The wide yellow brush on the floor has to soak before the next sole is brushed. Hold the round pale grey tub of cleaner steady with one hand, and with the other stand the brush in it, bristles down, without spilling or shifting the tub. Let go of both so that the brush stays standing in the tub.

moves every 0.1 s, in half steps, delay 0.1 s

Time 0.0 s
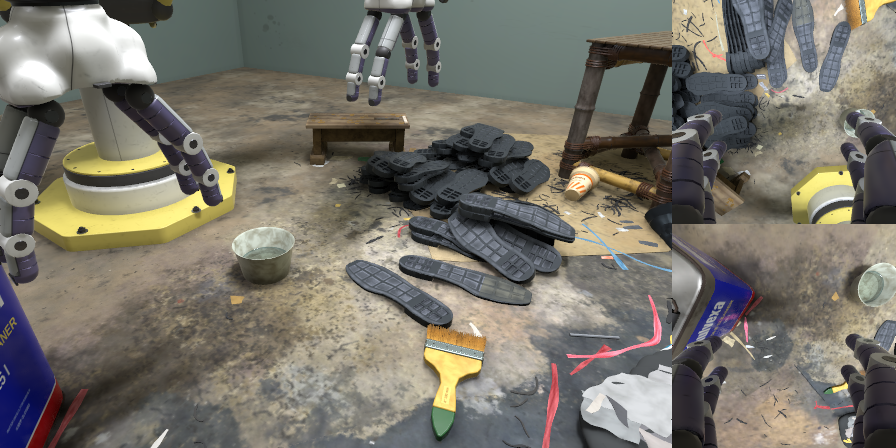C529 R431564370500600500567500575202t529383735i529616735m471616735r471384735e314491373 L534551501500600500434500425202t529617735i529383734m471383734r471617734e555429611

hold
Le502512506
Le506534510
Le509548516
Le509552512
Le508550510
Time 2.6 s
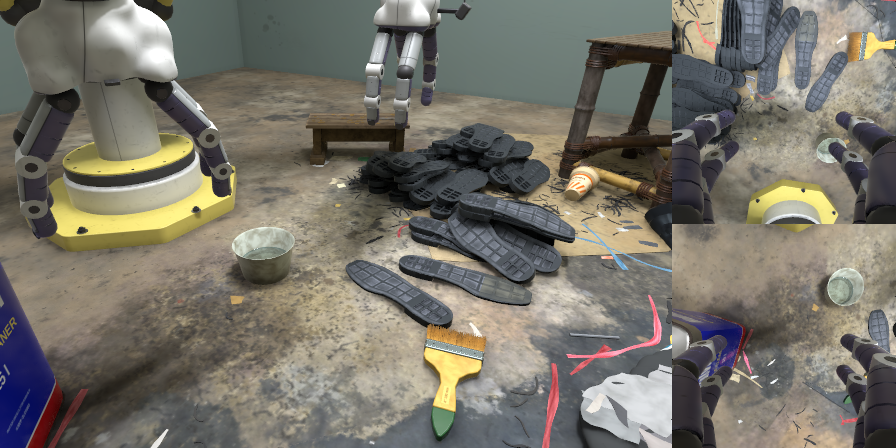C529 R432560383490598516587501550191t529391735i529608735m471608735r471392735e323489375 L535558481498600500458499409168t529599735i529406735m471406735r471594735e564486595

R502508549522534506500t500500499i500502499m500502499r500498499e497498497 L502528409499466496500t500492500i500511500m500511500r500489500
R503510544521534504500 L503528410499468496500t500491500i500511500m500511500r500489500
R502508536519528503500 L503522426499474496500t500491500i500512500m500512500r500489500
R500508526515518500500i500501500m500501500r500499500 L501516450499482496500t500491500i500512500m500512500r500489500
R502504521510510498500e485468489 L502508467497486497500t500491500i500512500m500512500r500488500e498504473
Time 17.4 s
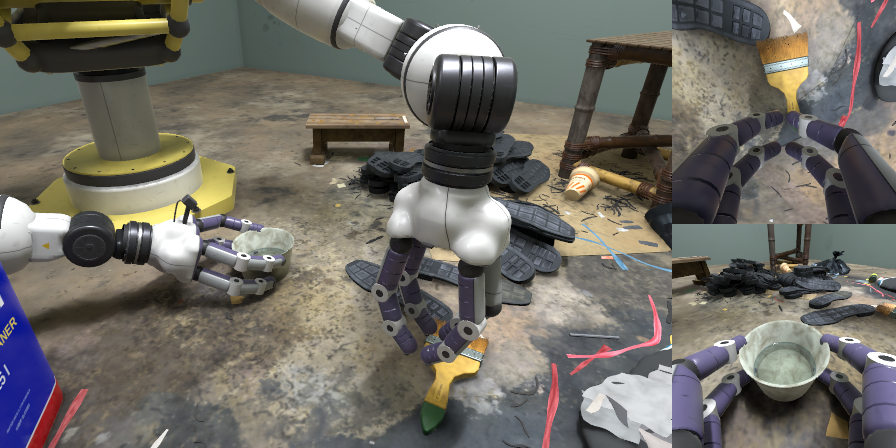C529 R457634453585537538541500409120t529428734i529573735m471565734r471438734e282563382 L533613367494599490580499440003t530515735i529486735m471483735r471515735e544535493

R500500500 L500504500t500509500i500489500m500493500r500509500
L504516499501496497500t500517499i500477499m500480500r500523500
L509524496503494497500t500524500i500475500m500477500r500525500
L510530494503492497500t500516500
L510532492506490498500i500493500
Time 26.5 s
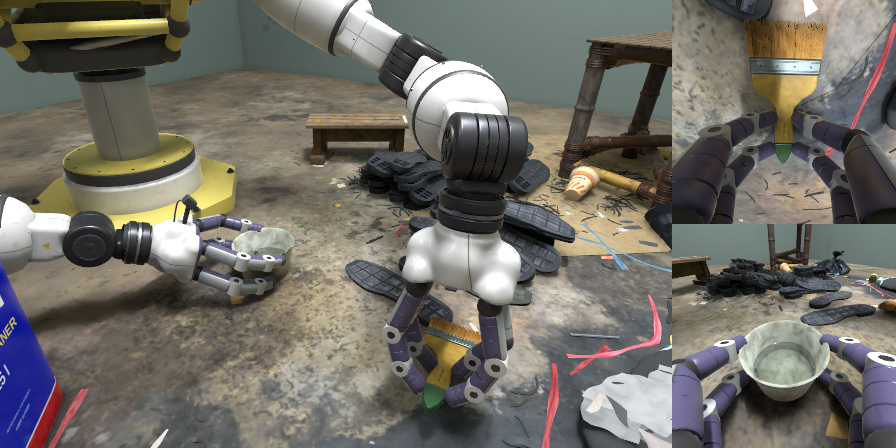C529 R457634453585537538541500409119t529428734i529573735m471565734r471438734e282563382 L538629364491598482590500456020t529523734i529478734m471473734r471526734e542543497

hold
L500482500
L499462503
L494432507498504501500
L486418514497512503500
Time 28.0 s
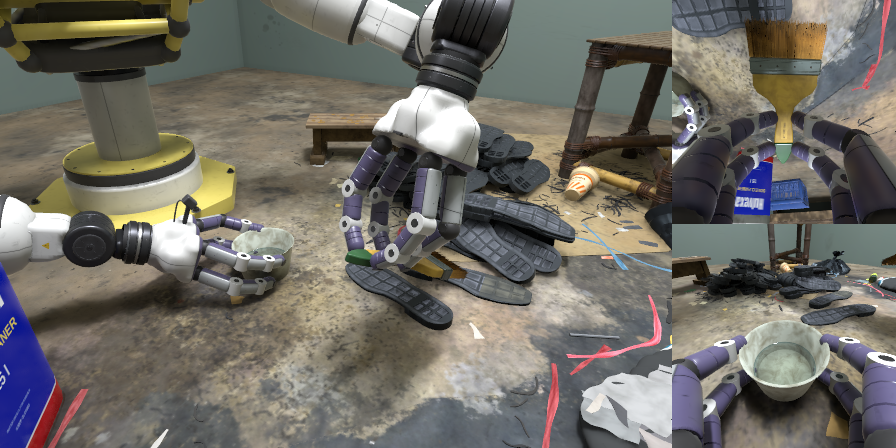C529 R457634453585537538541500409119t529428734i529573735m471565734r471438734e282563382 L515587388464590474555498416020t529523734i529478734m471473734r471526734e558535524

L434472572497536519500
L433476574497538520500
L432480572497538520500
L431486575499538520500
L432488572499536520500
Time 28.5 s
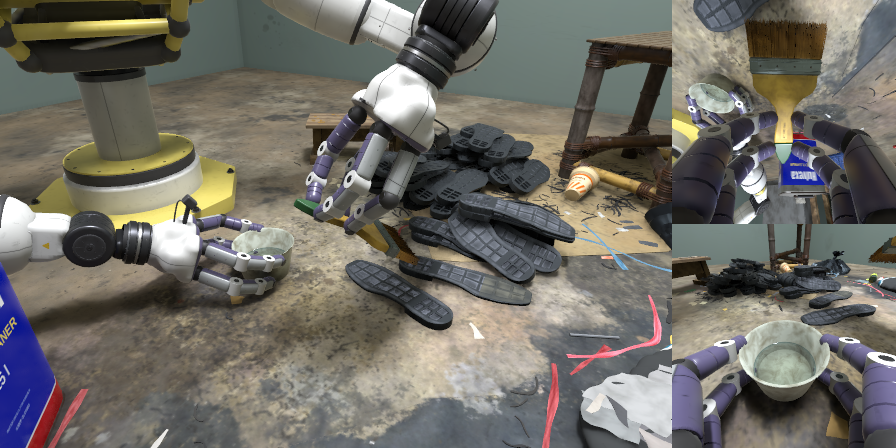C529 R457634453585537538541500409119t529428734i529572735m471565734r471438734e282563382 L497580407446582483527498404020t529523734i529478734m471474734r471526734e560536535

L431490575502538521500
L433494574504538520500
L428496574504538520500
L428500574504538520500
L428502574506538519500
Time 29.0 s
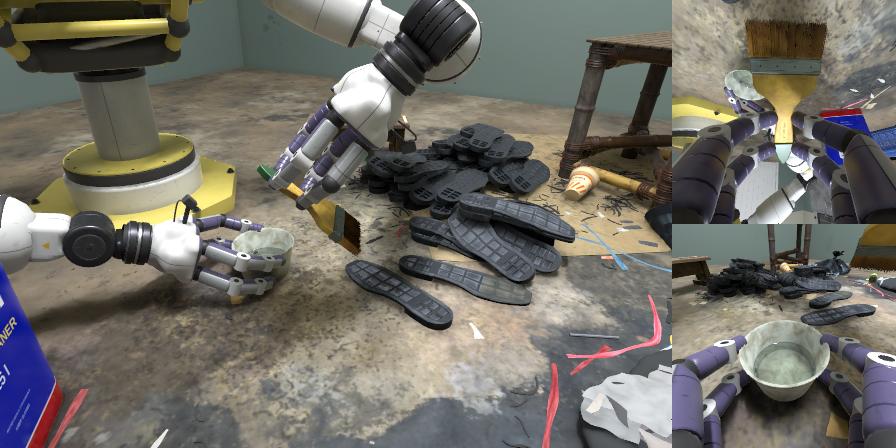C529 R457634453585537538541500409119t529428734i529572735m471565734r471438734e282563382 L479578427432573502496499400020t529523734i529478734m471474734r471526734e559540539

L429504571506536519500
L426506573507538519500
L428510572507538519500
L427512570509538518500
L429516571509536518500
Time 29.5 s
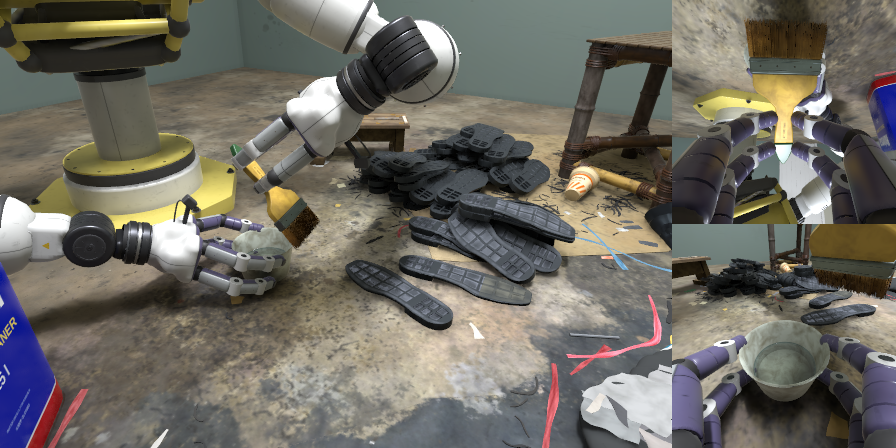C529 R457634453585537538541500409119t529428734i529572735m471565734r471438734e282563382 L461579447426561527466499406020t529523734i529478734m471474734r471526734e555548537

L430516567510534515500
L438516561510532513500
L450514548508526510500e484516470
L469508530505516507500e494502479
L488502509503506503500e500496489
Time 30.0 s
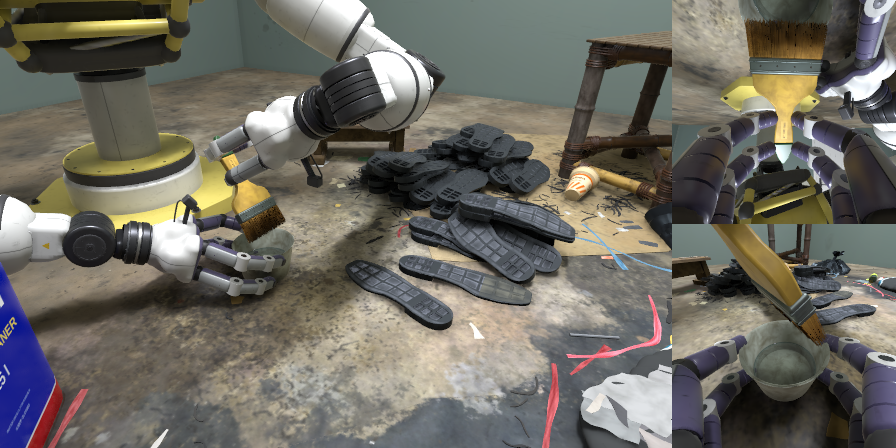C529 R457634453585537538541500409119t529428734i529572735m471565734r471438734e282563382 L446582463429551549443500418020t529523734i529478734m471474734r471526734e549556531

hold
hold
L498524501
L498548501
L501568502
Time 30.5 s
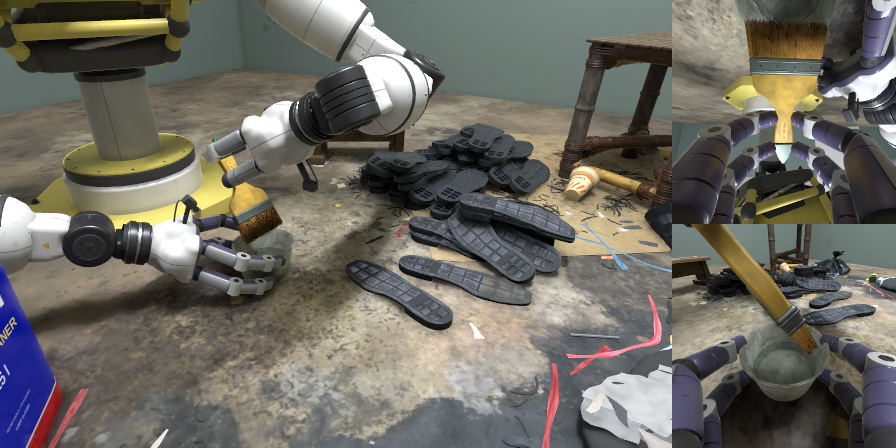C529 R457634453585537538541500409119t529428734i529572735m471565734r471438734e282563382 L445585464430550551442500419020t529523734i529478734m471474734r471526734e549555529

L502572499
L502568499
L503564497
Ri499486499m499485499r499516499 L503550497
Rt500513499i500482498m500481498r500520497 L505538496
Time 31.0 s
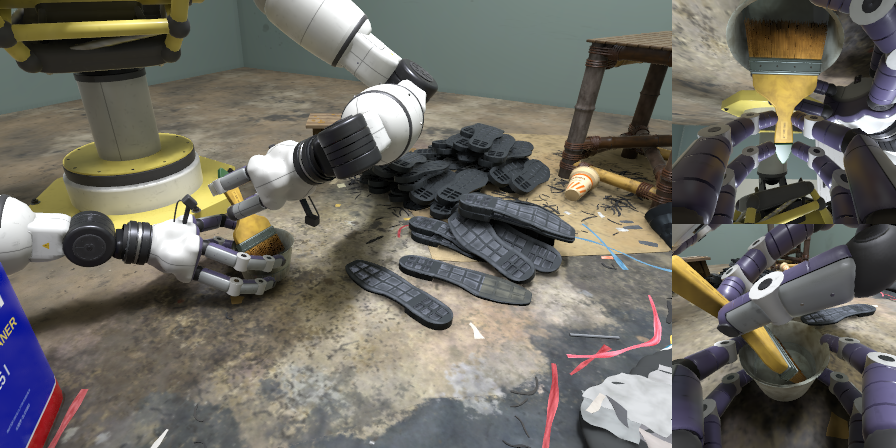C529 R457634453585537538541500409119t529428734i529572735m471565734r471438734e282563382 L446602463429549551442500419020t529523734i529478734m471474734r471526734e546561531

L503526497
L504520499
L502512499i499533485m499534486r499463484
hold
hold
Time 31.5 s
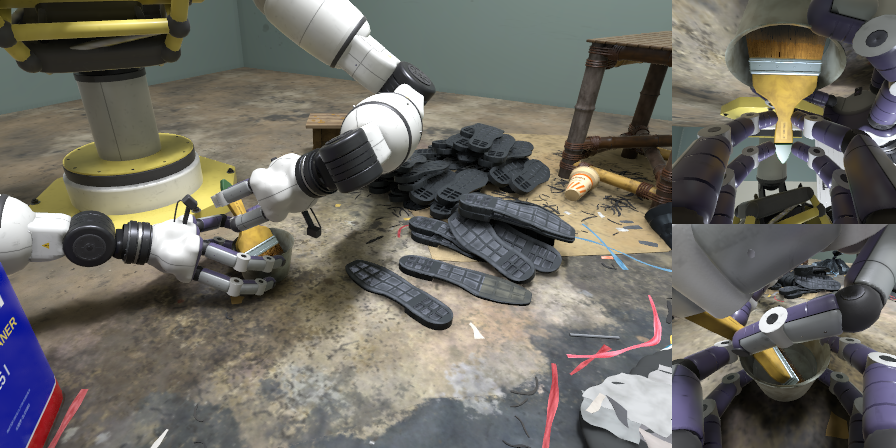C529 R457634453585538538541500409119t529429734i529573734m471565734r471439734e282563382 L446607463429549551442500419020t529523733i529478734m471473734r471526734e544563532

hold
L502504499499500498500
Lt500489496i500517493m500518494r500481493
Lt500499500i500501500m500501500r500499500
Lt500502500i500498500m500498500r500502500
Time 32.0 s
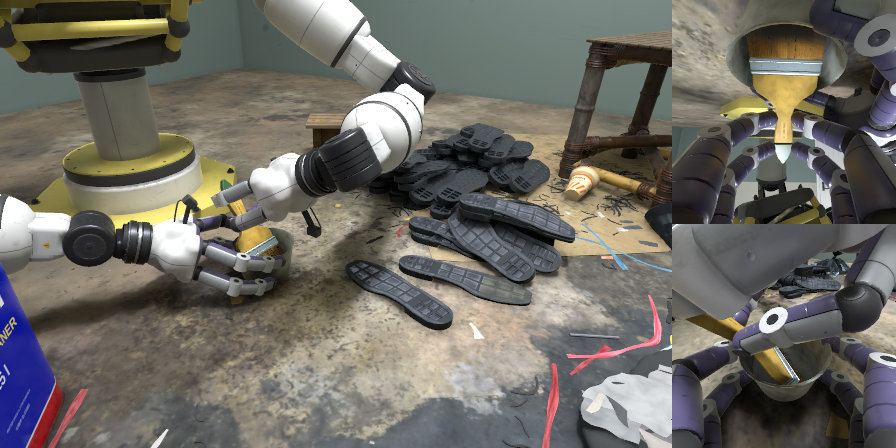C529 R457634453585538538541500409120t529429734i529574734m471566734r471439734e282563382 L446607463429549551442500419020t529523733i529478734m471473735r471526734e544563532

Lt500504500i500497500m500497500r500504500
Lt500511500i500489500m500491500r500510500
Lt501516500i500483499m500486499r500514499
Lt501512501i500486500m500492500r500510500
Lt500504500i500494500r500504500
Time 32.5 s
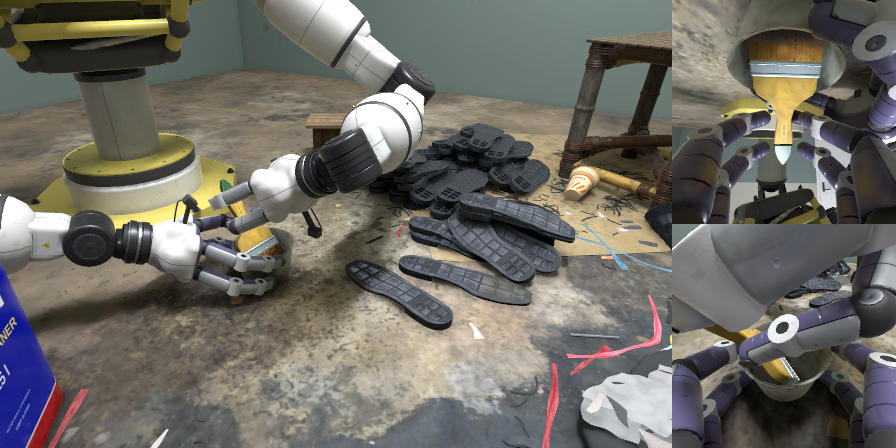C529 R457634453585538538541500409120t529429734i529574734m471566734r471439734e282563382 L446608463430550551442501419051t529539734i529462734m471460735r471538734e544563532

Lm500501500
Lt500499500i500501500
hold
hold
hold
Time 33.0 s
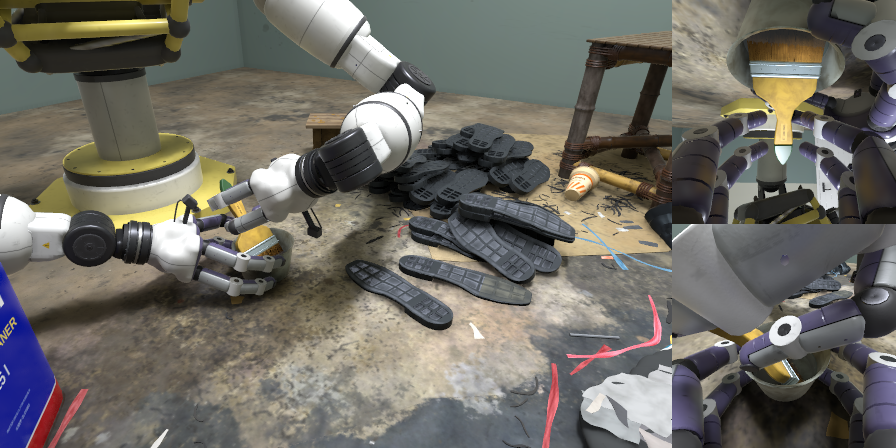C529 R457634453585538538541500409119t529429734i529573734m471565734r471439734e282563382 L446608463430550551442501419055t530540734i529460734m471460735r471540735e544563532

Rt500509501i500485501m500485500r500515500 L512480491
Rt500489503i500504503m500507503r500491503 L523456482499500498500
Rt500472502i500525502m500530502r500468502 L532424477495500493500
Rt500471499i500532499m500536499r500461499 L530404479490500487500
Rt500478497i500526497m500531497r500466497 L523388482486500482500
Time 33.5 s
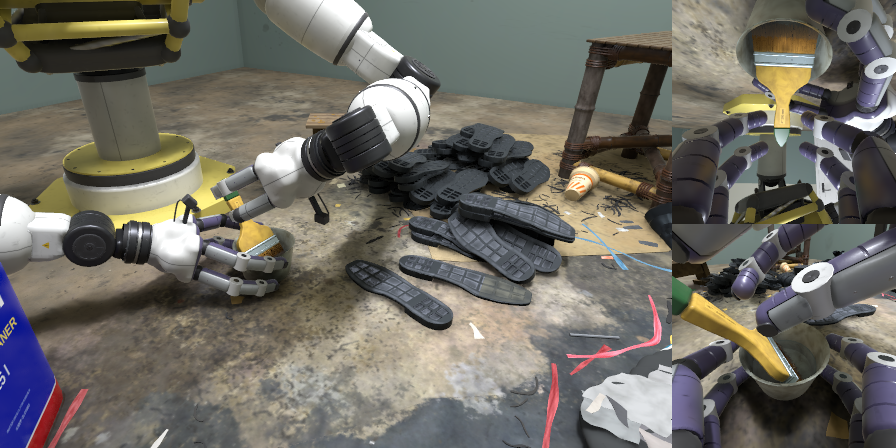C529 R457634453585537538541500409155t529408737i529589737m471584738r471418737e282563381 L451597459431553549442501418055t530540734i529460734m471460735r471540735e547559530

R497498497i500511498r500483498 L514384488486502482500
R479492491m500506499 L512384491488502481500
R456480481 L512386493489502483500e525434466
R431472467 L510396494490502485500e533416470
R418464462 L508414493491502488500e533406476
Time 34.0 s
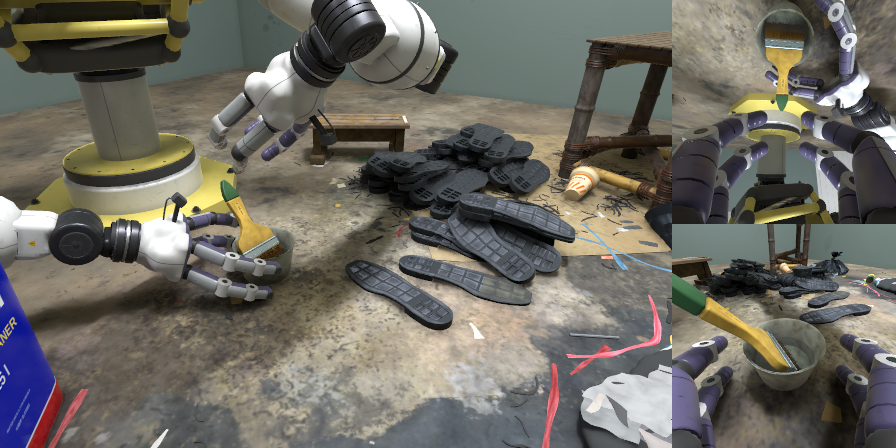C529 R451631451585538537540500409187t529394734i529606735m471606735r471394735e277561380 L456569456442571541442500418055t530540734i529460734m471460735r471540735e554544524

R408462459 L505448496e522434485
R406456460 L504478499500500500500
R407458462 L500504500
R413450461
R418442462
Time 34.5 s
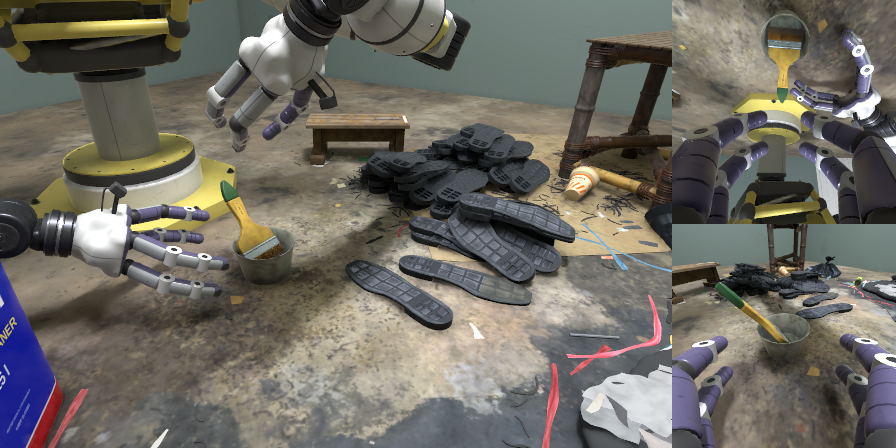C529 R430622441585538537540500408187t529393734i529606735m471606735r471394735e256545374 L457560456446575539442500418055t530540734i529460734m471460735r471540735e559530521

R425440468 L500500500
R435440472
R448448478
R472470490
R490488497
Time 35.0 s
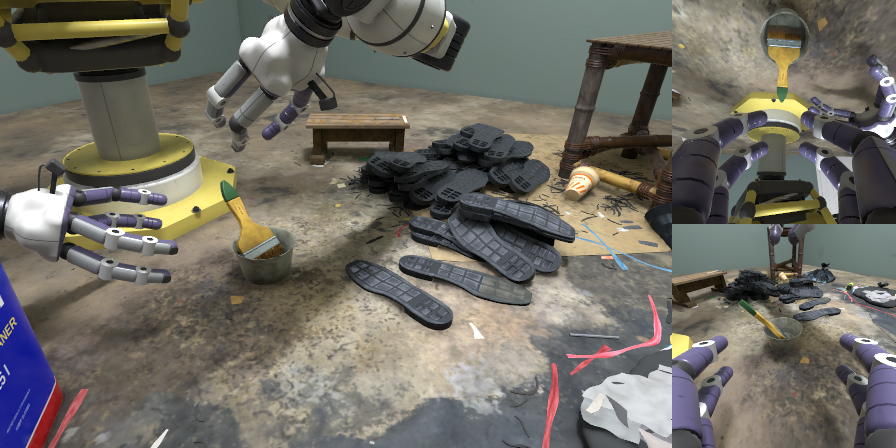C529 R411607432585537536539500408187t529393734i529606735m471606735r471394735e240522369 L457560456445574539442500418055t530540734i529460734m471460735r471540735e559530521

hold
hold
hold
hold
hold
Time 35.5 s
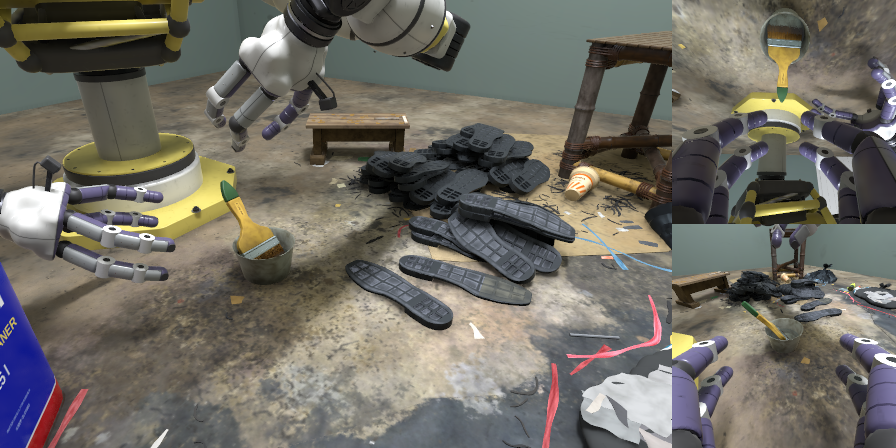C529 R410606433585537538541500409187t529393734i529606735m471606735r471394735e242517367 L457560456446574539442500418055t530540734i529460734m471460735r471540735e559530521

hold
hold
hold
hold
hold
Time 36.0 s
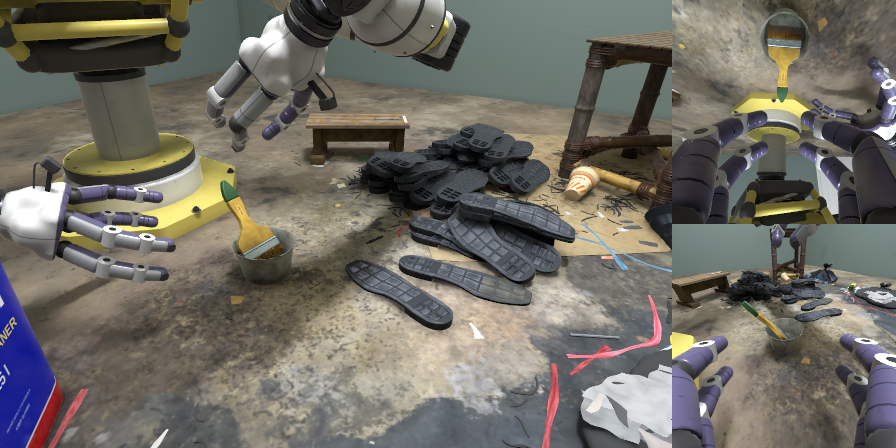C529 R410606433585537538541500409187t529393734i529606735m471606735r471394735e242516367 L457560456446574539442500418055t530540734i529460734m471460735r471540735e559530521

hold
hold
hold
hold
hold
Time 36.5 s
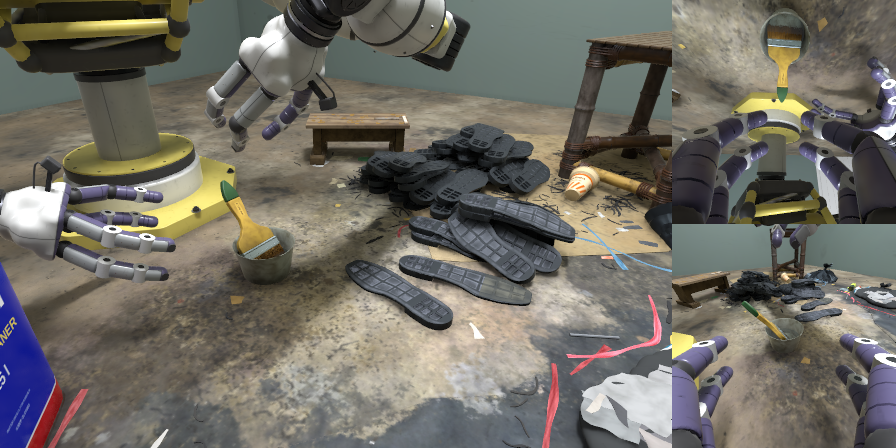C529 R410606433585537538541500409187t529393734i529606735m471606735r471394735e242516367 L457560456445574539442500418055t530540734i529460734m471460735r471540735e559530521

done
